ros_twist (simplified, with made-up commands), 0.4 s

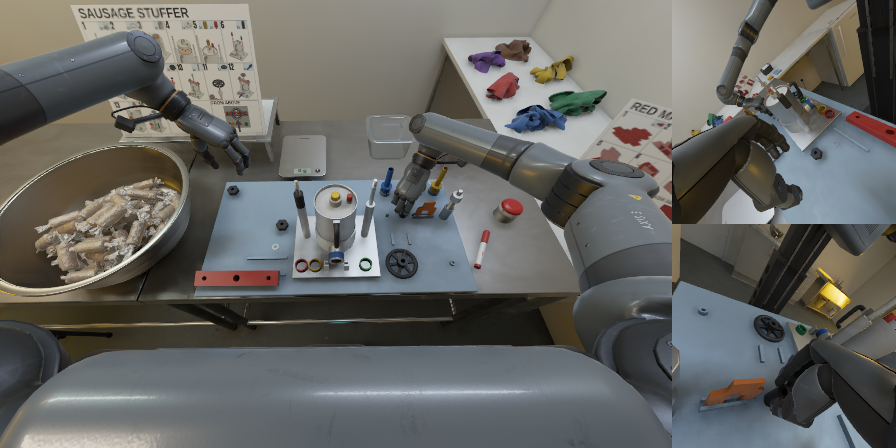R 542 -217 56, 0 0 -100, -80 60 0, 15, tips 17 28 123, 25 60 125, 6 60 125, -13 40 66. L 545 259 233, -1 0 -100, 16 99 0, 50, tips 17 -13 124, 27 -80 125, 6 -80 124, -13 -40 66. Base. Head 0 58. Camera 118 0 655, 52 0 -85, -1 -100 0

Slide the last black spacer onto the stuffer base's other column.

right_twist: {linear: {x: 0.000, y: 0.000, z: 0.035}, angular: {x: 0.00, y: 0.00, z: 0.00}}
right_gripper: {position: 0.000}
right_thumb: {thumb_x: 0.001, thumb_y: 0.021, thumb_z: -0.006}
right_index: {index_x: -0.001, index_y: -0.014, index_z: -0.004}
right_middle: {middle_x: 0.000, middle_y: -0.013, middle_z: -0.005}
right_ring: {ring_x: 0.000, ring_y: 0.000, ring_z: -0.009}
left_twist: {linear: {x: -0.021, y: 0.000, z: -0.016}, angular: {x: 0.03, y: -0.01, z: -0.12}}
left_gripper: {position: 0.050}
left_thumb: {thumb_x: 0.000, thumb_y: 0.000, thumb_z: 0.000}
left_index: {index_x: 0.000, index_y: 0.000, index_z: 0.000}
left_middle: {middle_x: 0.000, middle_y: 0.000, middle_z: 0.000}
left_ring: {ring_x: 0.000, ring_y: 0.000, ring_z: 0.000}
cmd_vel: {linear: {x: 0.000, y: 0.000}, angular: {z: 0.000}}
head: {pan: 0.00, tilt: 0.00}
